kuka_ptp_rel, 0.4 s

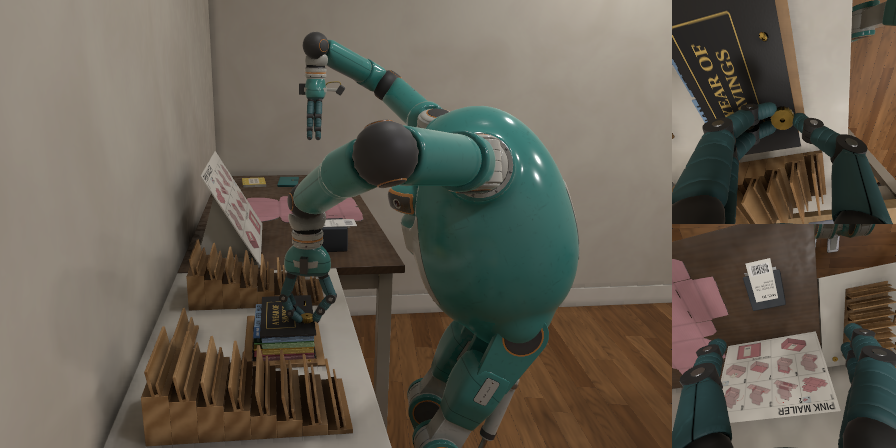R joints 107 95 -58 109 116 -110 -45, 387 -344 367, 1 0 -100, 0 100 0, 126, tips 0 -75 146, 12 74 147, -12 74 147. L joints 101 83 -100 130 -94 64 -120, 366 260 79, 0 -1 -100, -99 13 0, 17, tips 0 17 145, 12 -16 146, -12 -16 146. Torso joints 450. Base. Camera 285 1313 576, 2 -96 -28, -100 -3 1

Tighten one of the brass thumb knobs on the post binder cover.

R: PTP_REL {A1 -0.07, A2 0.05, A3 -0.03, A4 -0.07, A5 -0.04, A6 0.04, A7 -0.15}
L: PTP_REL {A1 -0.10, A2 -0.42, A3 0.10, A4 -0.04, A5 -0.16, A6 0.05, A7 -0.59}
L: GRIP(1.9)
